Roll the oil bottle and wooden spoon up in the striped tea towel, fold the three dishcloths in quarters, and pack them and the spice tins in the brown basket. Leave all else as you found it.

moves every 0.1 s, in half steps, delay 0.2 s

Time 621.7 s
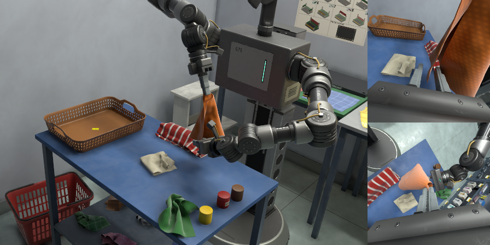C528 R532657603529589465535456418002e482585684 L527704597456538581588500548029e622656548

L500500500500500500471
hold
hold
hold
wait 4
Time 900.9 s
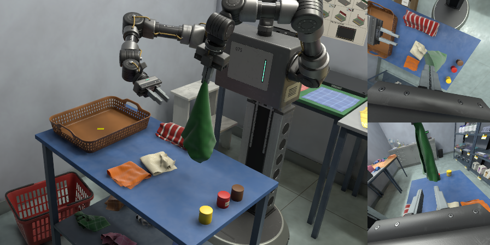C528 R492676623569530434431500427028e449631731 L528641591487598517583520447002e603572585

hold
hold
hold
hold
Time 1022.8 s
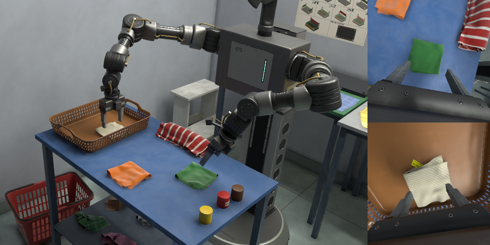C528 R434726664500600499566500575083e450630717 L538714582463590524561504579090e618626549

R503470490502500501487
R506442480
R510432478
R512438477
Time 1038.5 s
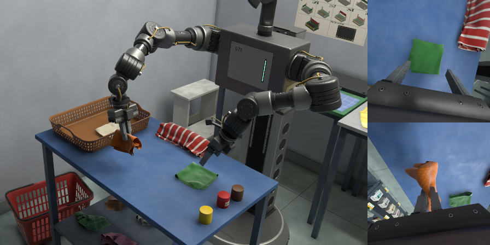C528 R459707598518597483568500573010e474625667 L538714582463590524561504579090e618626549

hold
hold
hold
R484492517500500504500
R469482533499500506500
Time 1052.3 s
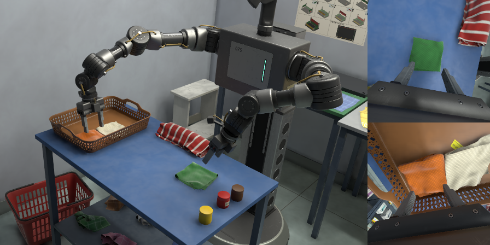C528 R418720641513598488566501575070e457635690 L540712580464591521567509574065e620623549

R553476474 L523476483482524499500
R559484470 L525476484480524499500
R561484471e500480509 L525474484480526499500
R562484470 L526474482482526499500
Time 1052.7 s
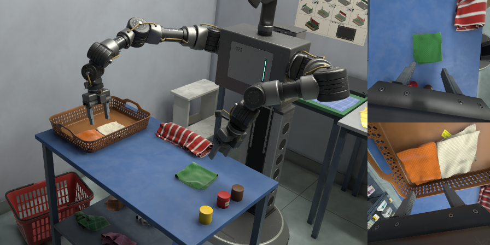C528 R426710637512598488566501575070e457627693 L546707577467593515579519559065e623617550

R562486470 L525478484482526499500
R565492467 L524488485483526498500
R568500466498498499500 L521496486483528498500
R567504468 L522502489483530498500e506482506
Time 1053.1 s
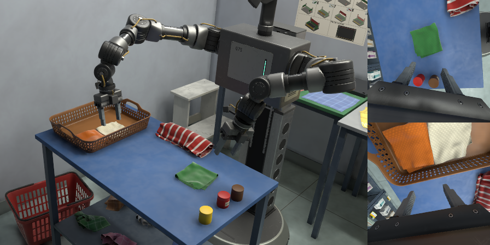C528 R440707631512599488566501575070e457624694 L551701573469595508588525539065e627611551

R567504468 L522502489483530498500e503484506
R569504469 L522500489484530496500
R569504469500498500500 L522500489484530496500
R568504466 L522502489482532495500
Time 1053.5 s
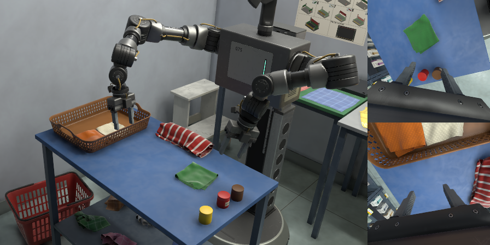C528 R454707624513598487566501575070e458624691 L556701570472596502595527515065e628608552

R568504466 L522502489482530495500
R570504467e519498465 L521502491485530494500e508502498
R567504468500498500500 L521502491485530494500e510512494
R567504468 L522502489485530494500
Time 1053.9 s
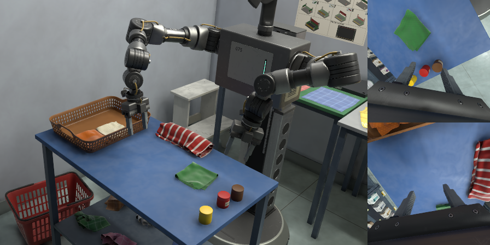C528 R469708616512598488565501576070e461626685 L560701568475597496596524490065e629606552

R570504467 L522502489485532494500
R569504469 L520500488485532494500
R567504468498498499500 L519502490486530492500
R568502466 L515504492488526493500
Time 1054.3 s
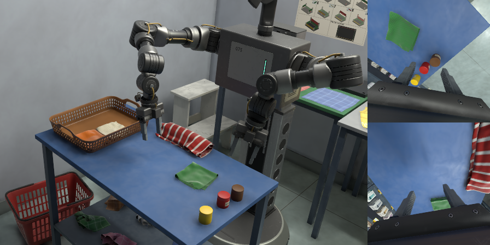C528 R484709609512598488565501576070e466626677 L565702566478597491592518465065e632607552

R567504468500498500500 L511506497488522493500
R564510471 L510508499489522494500
R561518471502498501500 L508508498490522493500
R557520474 L508508498490522493500
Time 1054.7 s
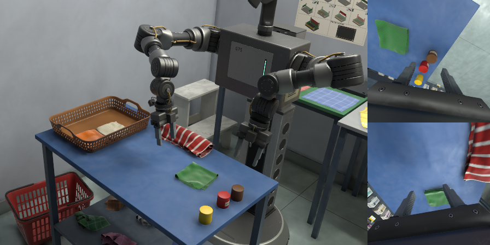C528 R498710602513598488564502577070e472628668 L568702564480597486584509446065e632607552

R557520474502500501500e542506459 L508506498491520495500
R557520474502500501500 L505504498495512497500
R557518474502498501500
R559518475502498501500
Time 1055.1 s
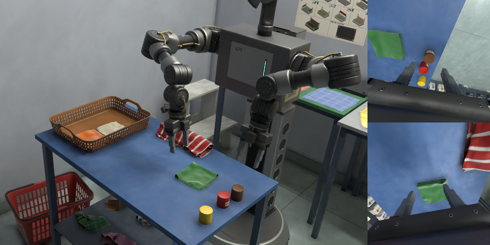C528 R511714596512599489563501578070e481630659 L570704563482597482574501432065e630607552

R555522473
R545526476
R530530482
R523534483500500500500
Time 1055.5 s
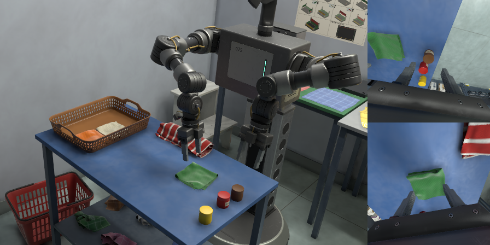C528 R524719591512599491562500578070e491633650 L570704563482597481573500431065e630607552

R520532484
R515520490
hold
hold
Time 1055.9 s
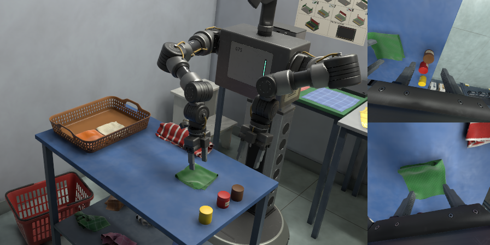C528 R529725587512599491562500578070e497638646 L570704563482597481573500431065e630607552

hold
hold
R499512502
R499524502502500501500
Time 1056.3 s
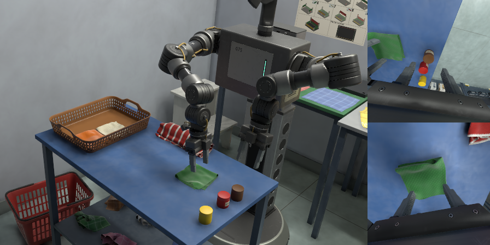C528 R530726586512599491562500578070e498639646 L570704563482597481573500431065e630607552

R499530502
R499528502
R499516502499498502500
hold
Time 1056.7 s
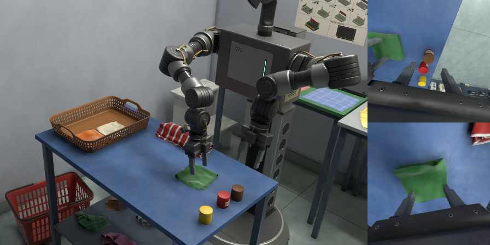C528 R530730586511599492562500578070e499642645 L570704563482597481573500431065e630607552

R502500501500500500500
hold
hold
R500504500
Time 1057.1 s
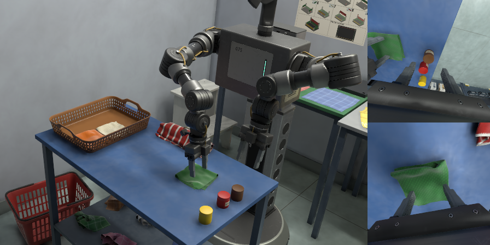C528 R530733587511599491562500579070e499643645 L570704563482597481573500431065e630607552

R500508500
R500512500
R500512500
R500510500
R502510501
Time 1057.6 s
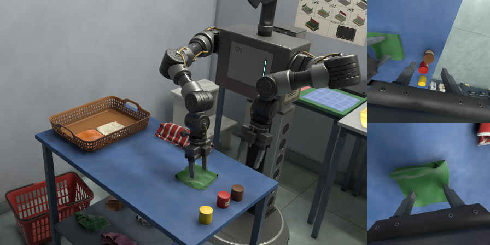C528 R530734586511599492562500579070e499644645 L570704563482597481573500431065e630607552

R502510501
R500510500
R500508500
hold
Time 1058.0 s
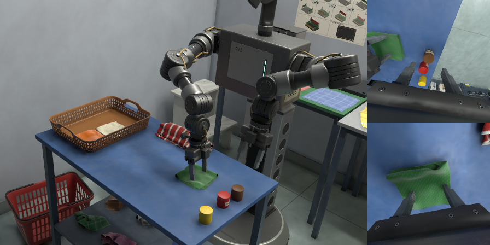C528 R530737587511599492562500579070e500646645 L570704563482597481573500431065e630607552

R500500500
hold
hold
hold
